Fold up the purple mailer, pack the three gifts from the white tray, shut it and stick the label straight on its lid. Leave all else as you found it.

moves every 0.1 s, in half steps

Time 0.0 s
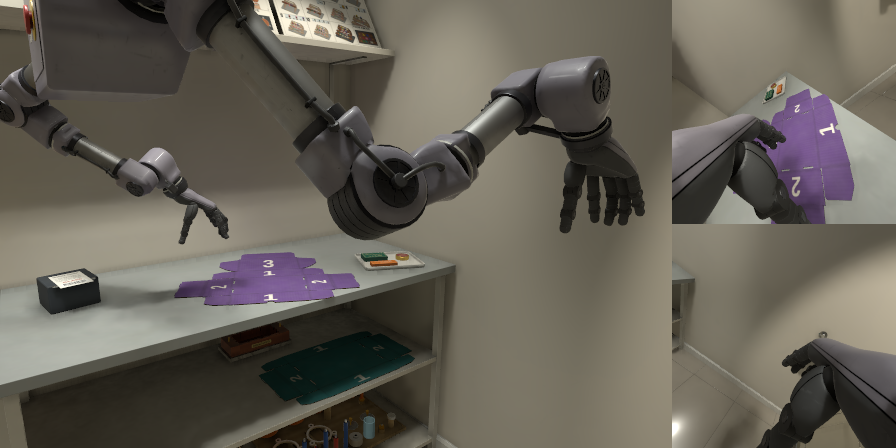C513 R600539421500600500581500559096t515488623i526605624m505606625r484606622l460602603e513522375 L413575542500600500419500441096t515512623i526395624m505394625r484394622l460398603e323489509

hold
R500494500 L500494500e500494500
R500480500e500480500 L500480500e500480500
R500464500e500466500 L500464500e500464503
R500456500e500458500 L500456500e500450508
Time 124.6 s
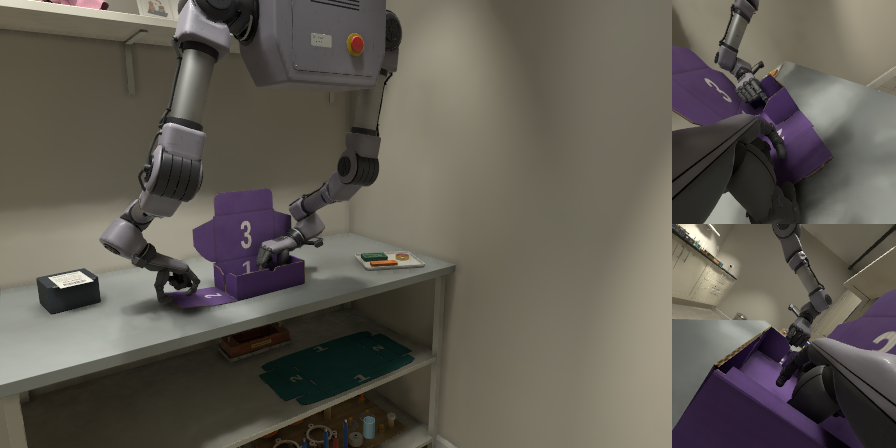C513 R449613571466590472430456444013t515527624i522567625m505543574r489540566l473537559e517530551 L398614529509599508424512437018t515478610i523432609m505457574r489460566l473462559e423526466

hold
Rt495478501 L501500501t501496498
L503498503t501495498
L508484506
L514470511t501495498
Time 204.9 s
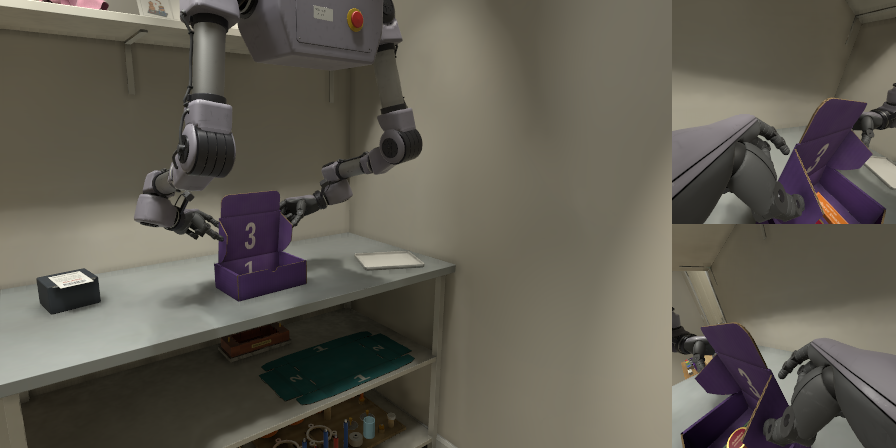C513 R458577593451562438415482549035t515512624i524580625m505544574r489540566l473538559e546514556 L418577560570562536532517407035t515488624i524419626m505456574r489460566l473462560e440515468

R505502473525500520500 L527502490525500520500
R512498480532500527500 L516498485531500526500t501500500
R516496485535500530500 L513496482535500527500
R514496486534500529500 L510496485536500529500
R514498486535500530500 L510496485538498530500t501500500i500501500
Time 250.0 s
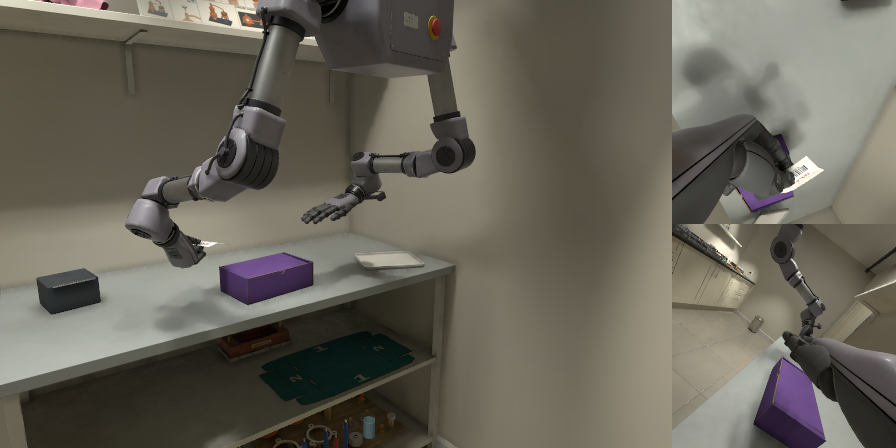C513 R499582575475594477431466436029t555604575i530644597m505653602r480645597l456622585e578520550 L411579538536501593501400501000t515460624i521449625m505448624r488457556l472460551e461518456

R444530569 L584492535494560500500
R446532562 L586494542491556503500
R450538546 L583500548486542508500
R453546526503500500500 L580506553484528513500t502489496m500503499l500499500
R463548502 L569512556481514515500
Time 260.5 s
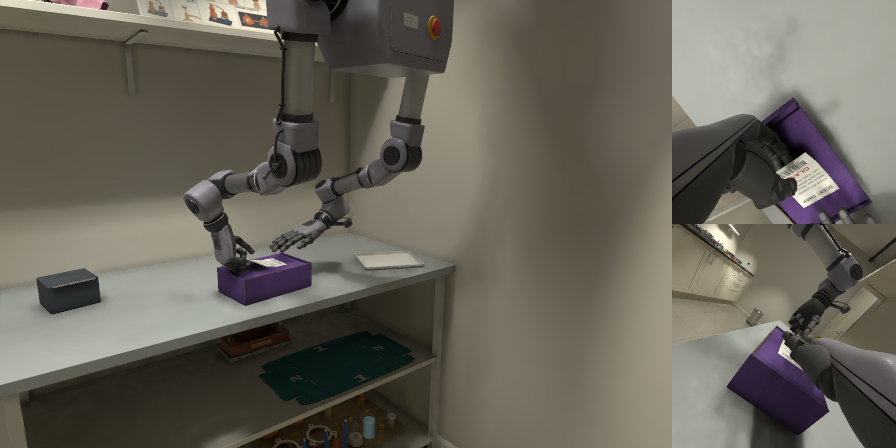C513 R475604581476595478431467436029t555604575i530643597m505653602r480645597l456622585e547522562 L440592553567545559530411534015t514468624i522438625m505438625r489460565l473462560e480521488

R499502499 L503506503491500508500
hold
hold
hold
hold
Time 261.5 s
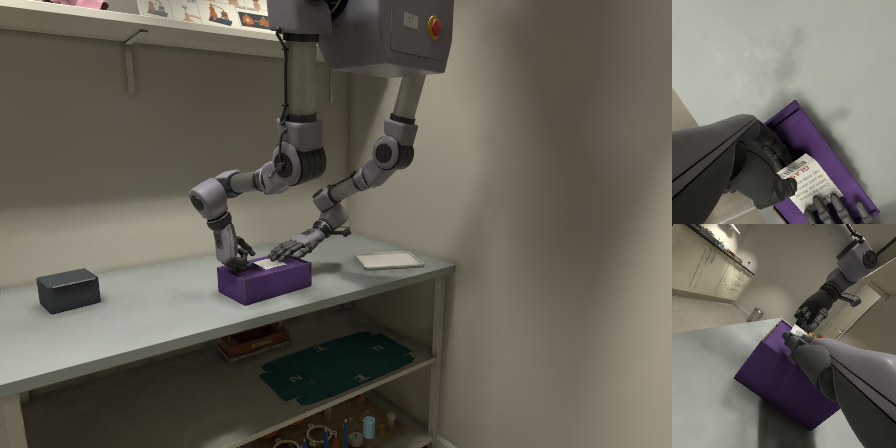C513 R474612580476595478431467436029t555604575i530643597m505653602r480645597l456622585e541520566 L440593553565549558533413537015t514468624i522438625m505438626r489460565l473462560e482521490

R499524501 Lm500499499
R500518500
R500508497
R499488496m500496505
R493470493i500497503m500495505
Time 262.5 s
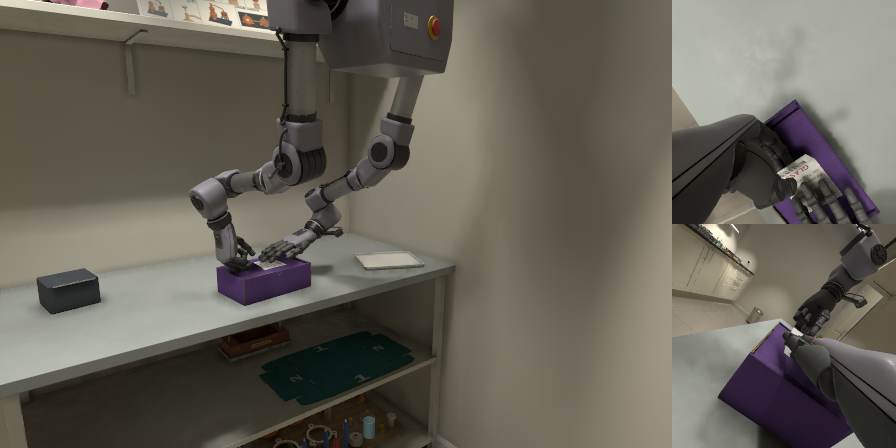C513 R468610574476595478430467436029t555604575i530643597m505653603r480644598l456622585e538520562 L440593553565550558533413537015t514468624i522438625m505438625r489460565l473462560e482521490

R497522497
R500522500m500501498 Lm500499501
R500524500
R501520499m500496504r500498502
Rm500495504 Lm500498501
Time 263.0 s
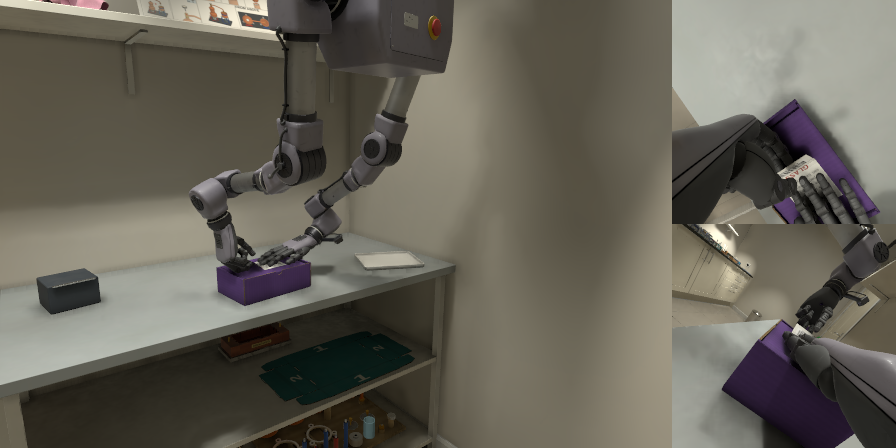C513 R467614574473593476432464436032t555604575i531645594m505656599r480647594l456622585e534518568 L440593553565549557533413537015t514468624i522438625m505439625r489460565l473462560e482521490

hold
R501512499i500498503m500496503
Rm500498502
Ri500497504m500497503r500497504l500499502
Ri499496505m500496504 Lm500497501
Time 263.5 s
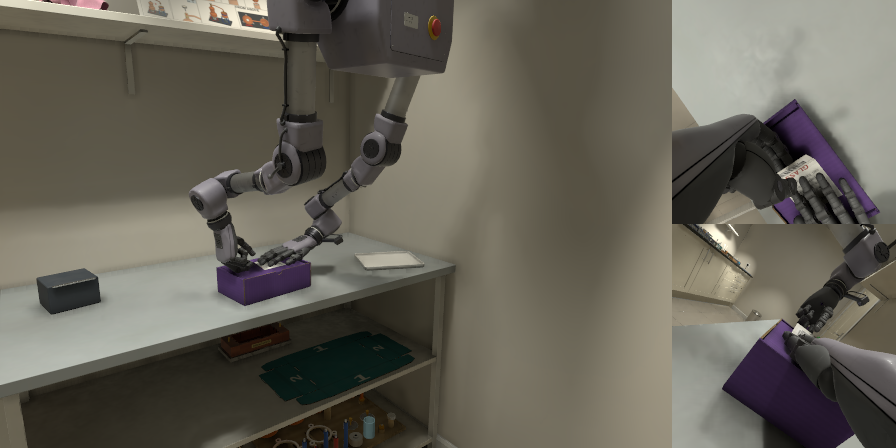C513 R467614574473593476432464436032t555604575i531646594m505657597r480648593l455623584e533518568 L440593553565549558533413537015t514468624i522438625m505438625r489460565l473462560e482521490

Rm500496505r501496505 L499502499496496496500
Ri499495506m500495506r501495506 L496502499490492493500
Rm500495507r501495507 L494502497487492490500
Ri499494507m500494507r501495507 L493502496489492489500
Ri499494507m500494507r501493508 L490502493490492490500
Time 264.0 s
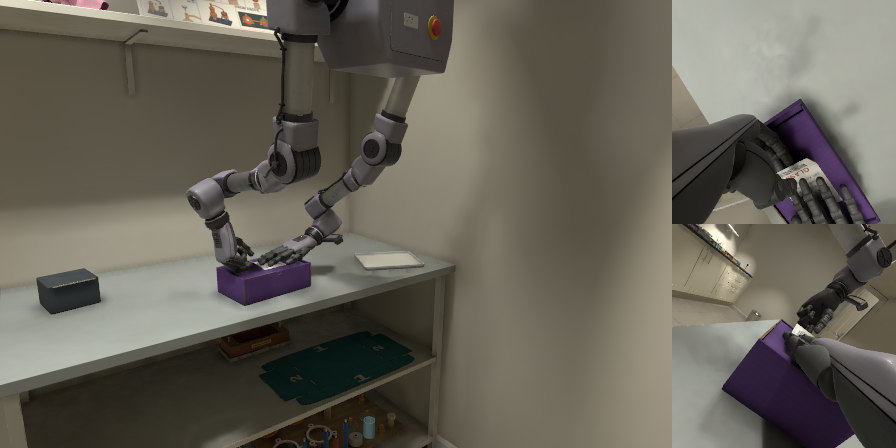C513 R467614574472593476432464436032t555604575i531645595m505656598r480647595l456623585e533518568 L439593553565549558524414545015t514468624i522438625m505438625r489460565l473462560e479520492

Ri499494507m500494507r501495506 L490500490490492493500
Ri499494507m500494507r501495506l500499501 L490500490492494494500
Ri499493507m500494508r501494506l500499500 L490500490496496496500
Rr501495506
Ri499493507m500493508r501494507
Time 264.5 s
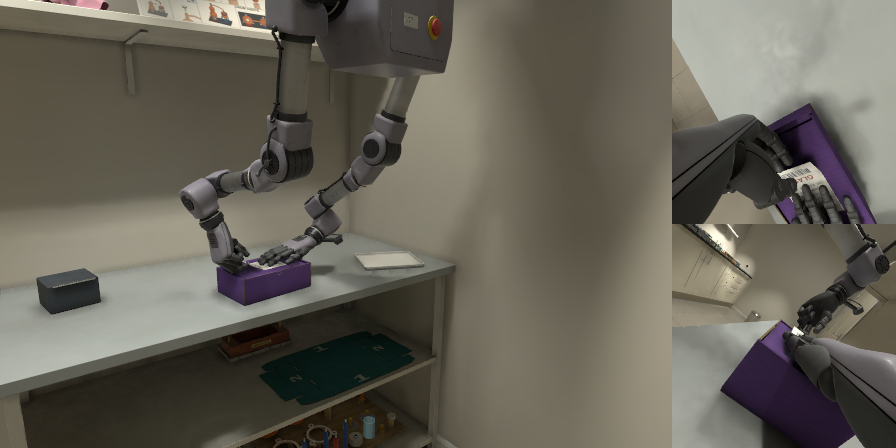C513 R466614574472593476432463436031t555604575i530644596m505655600r480646596l456622585e533518568 L437593551565549558518416551015t514468624i522438625m505438626r489460565l473462560e475520492

Rm500492509r501493508l500498501 L499502499m500498500
Ri499493508r501492508l500499501
Rm500491510l500499501
Rr501493507 L496500496
Rr501493507l500501500 L493500493
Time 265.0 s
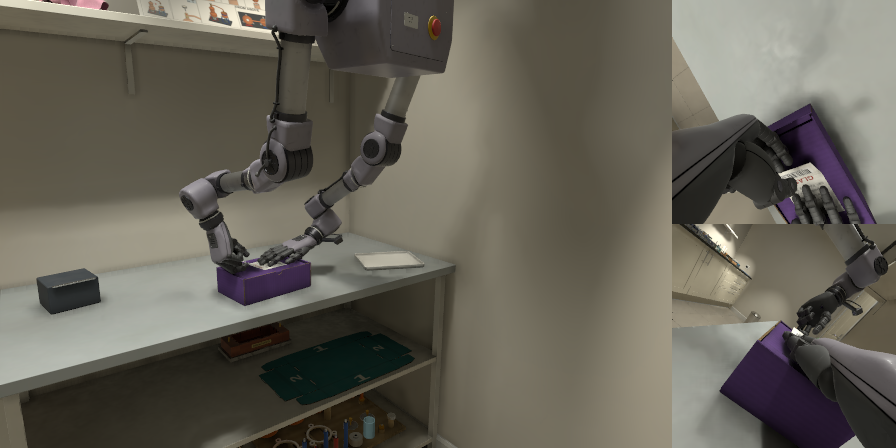C513 R466614574472593475432463436030t555604575i530643597m505654601r480645597l456621586e533518568 L436593551565550558518416552015t514468624i522438625m505438625r489460565l473462560e475520492

L492500491
Rr501493507 L490500490
Ri499494506 L486496486
L480492480501502501500
Rr501493508 L476488476508506506500m500501500
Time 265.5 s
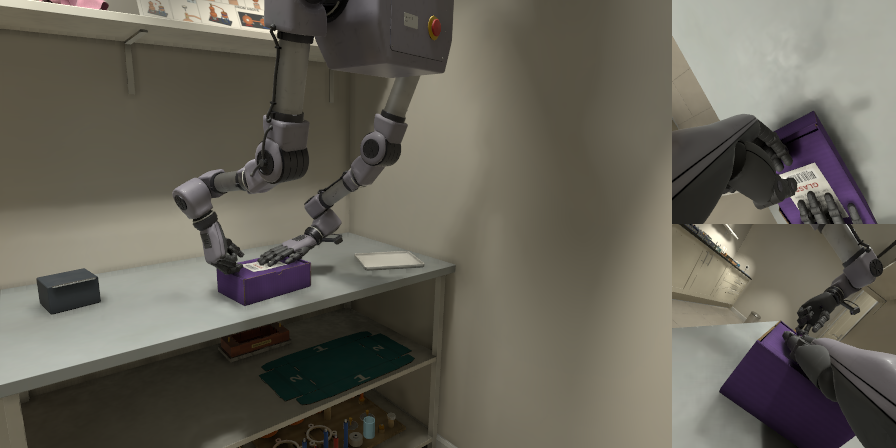C513 R466614574472593475433462436029t555604575i530643597m505654602r480645597l456622586e533518568 L433592547565550558519416551016t514468624i522438625m505436626r489460565l473462560e473520489

L473484470514510511500
L483490480510508510500
Ri499495506 L496498493503504503500
Rr501493507
L500500500
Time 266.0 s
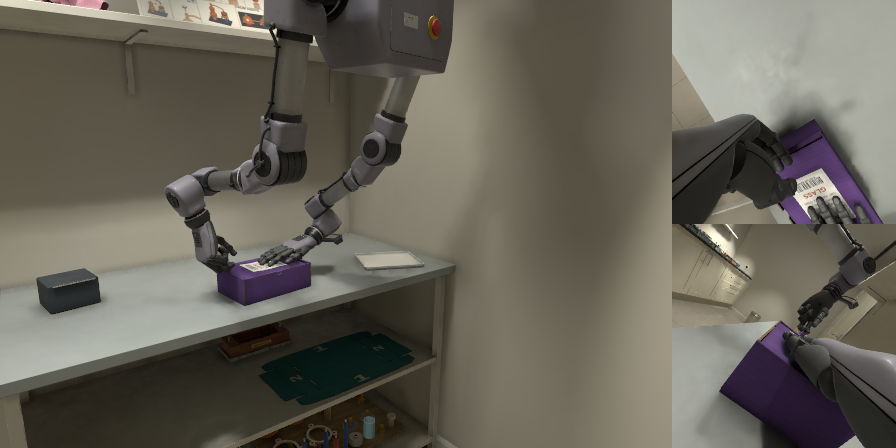C513 R466614574472593475433462436030t555604575i530643597m505654601r480645597l456622586e533518568 L429590544565549558526414544016t514468624i522438625m505437625r489460565l473462560e472521484

Ri499496505
hold
Ri499495505 L500500497
L497500497
hold
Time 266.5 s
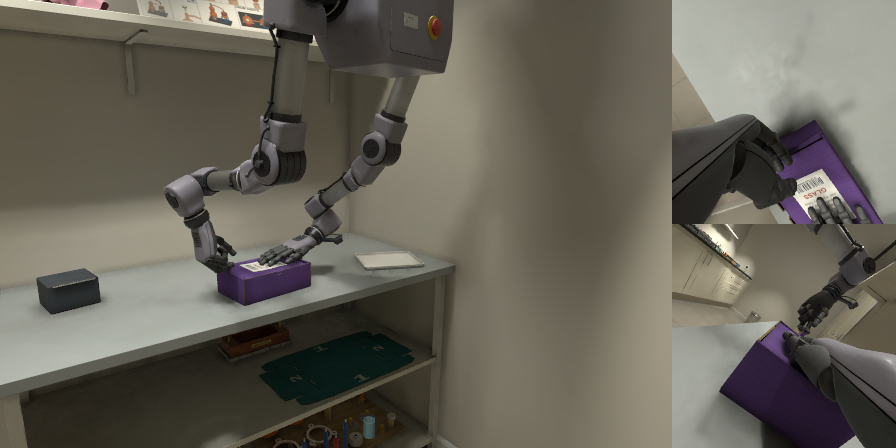C513 R466614574472593475433462436030t555604575i530643597m505654601r480645597l456622586e533518568 L429590543565549558526414545016t514468624i522438625m505437625r489460565l473462560e472521484

Ri499496504
Ri499495504m500491508 L501500499
hold
R506510500m500491509 L493490493t501505501i500496501m500496500
R507496501i499494506m500490510 L480470480t501508501i501492501m500493500
R503484497m500491509r501493507 L469450469501500501500t500511500i501490500m500490500
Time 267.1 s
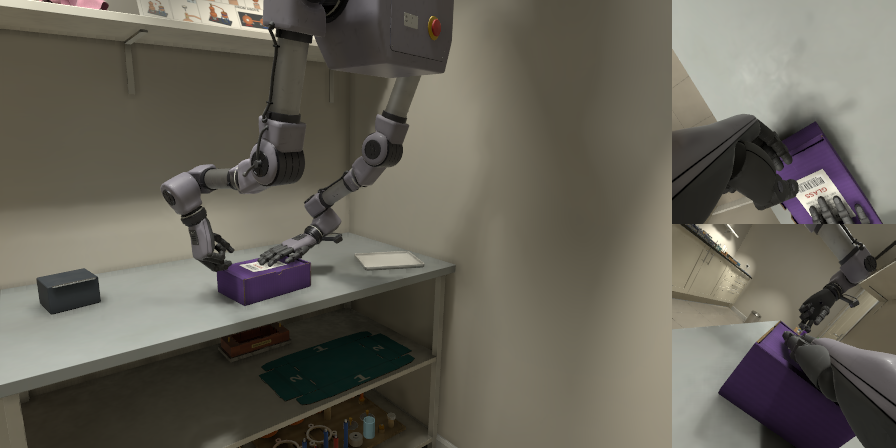C513 R466612574473593476432464436027t555604575i530640599m505652604r480643600l456622586e535519566 L427587541565550558526414544023t515472625i522434626m505434625r489460565l473462560e471521482

R494478491i499496504m500493507 L465434464503502503500t500511500i501489500m500489500
R482482481i500500501m500496504 L464422466506504503500t500511500i501489500m500489500
R469498471499500499500i500503497r500503497 L464416466507506504500t500511500i501489500m500489500
R472512474497500503500i501505496m500505495r499506494 L464414466506506506500t500511500i501490500m500489500
R486520489500500500500i501505495m500503497r499506494 L465416467507506504500t500511500i501490500m500489500
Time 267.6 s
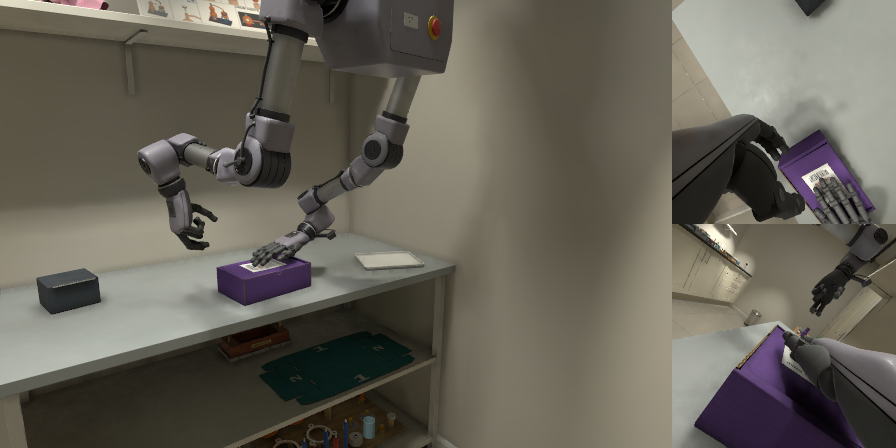C513 R461610569474594476431465436025t555604575i530640600m505647608r480641601l456622586e533519561 L417566532565550558531414540058t515489625i524416626m505416625r489459565l473462560e464521470

R497524497m500504496 L475434474506506503500t500511500i501490500m500489500
R499524499503500497500m500502498 L486468486t500511500i501489500m500490500
R503520503504500496500m500501499 Lt500511500i501489500m500490500
R504514501i500499501m500500501l500500499 Lt500511499i501490499m500489500
R503502500501502496500i500498503m500499502 Lt500508498i501493498m500491499
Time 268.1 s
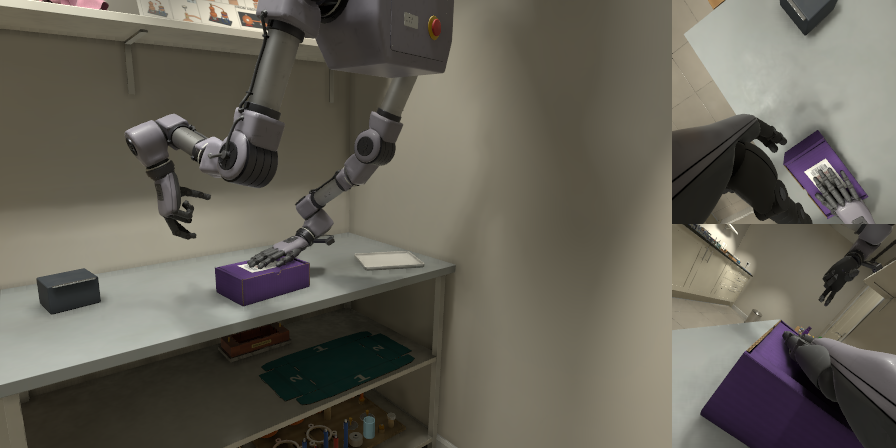C513 R461614569474594476432465436032t555604575i531645594m505657597r480648594l456623584e529517565 L413557529565550557534413537094t515507624i526398625m505399626r489459565l473462560e460519464

R503486500500502497500i500497504m500497504r500496505l500499501
R507466504m500496505r501496505 Lm500498500
R517450514503500497500i500499501
R532440527503500497500m500499501r500500499
R548432543503500497500i500501499
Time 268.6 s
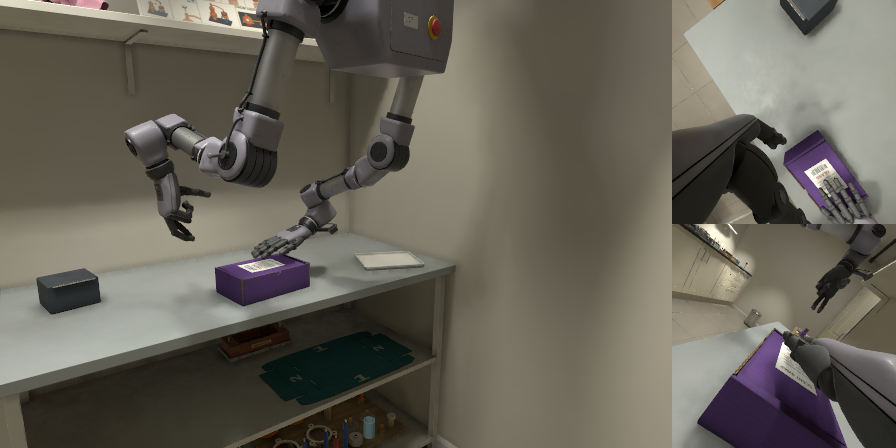C513 R464604571475594478431466436029t555604575i530643598m505653603r480643599l456622585e539521556 L413557528565550557533413537096t515512623i526398626m505393625r489460565l473462560e459519464

R557430553r500501498
R563428559r500501499
R566428559
R567426560
R550444546
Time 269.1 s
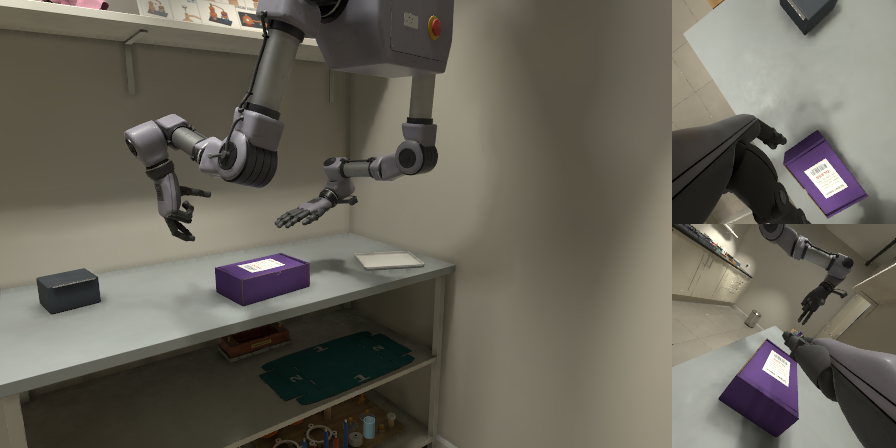C513 R481584587476595479430468436030t555604575i530644597m505653602r480645597l456622585e559523559 L413558529565550557533413537096t515512623i526398626m505393625r489460565l473462560e459519464

R525472523
hold
hold
hold
hold
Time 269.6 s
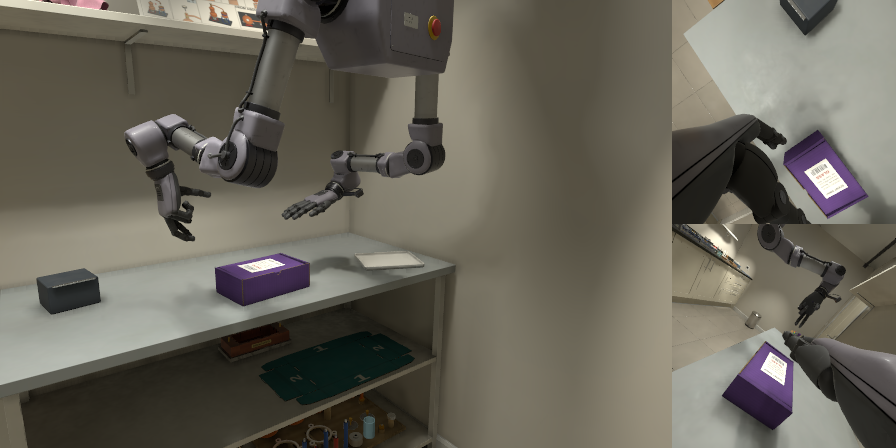C513 R484581589476595478430467436030t555604575i530644597m505653602r480645597l456622585e563522561 L413558529565550557533413537096t515512623i526398626m505393625r489459565l473462560e459519464

hold
R499500501
hold
hold
hold
hold
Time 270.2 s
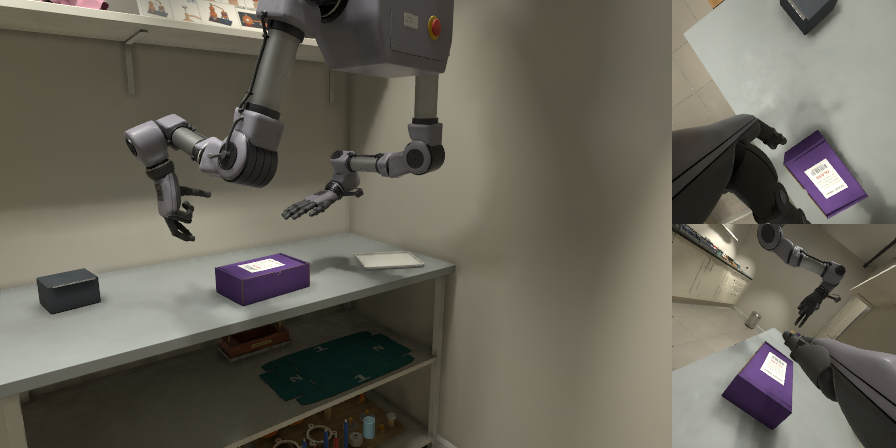C513 R484581590476595478430467436030t555604575i530644597m505653602r480645597l456622585e563522561 L414558529565550557533413537096t515512623i526398626m505393625r489460565l473462560e460519464

hold
hold
hold
hold
hold
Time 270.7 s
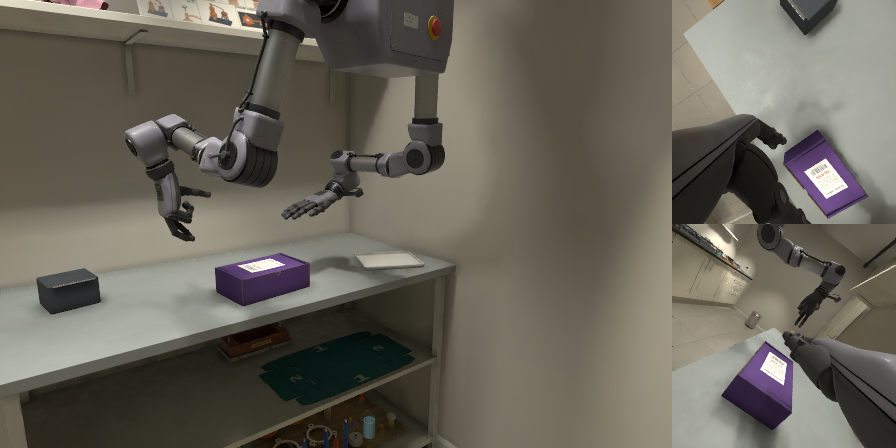C513 R484581590476595478430467436030t555604575i530644597m505653602r480645597l456622585e563522561 L413558529565550557533413537096t515512623i526398626m505393625r489459565l473462560e460519464

done
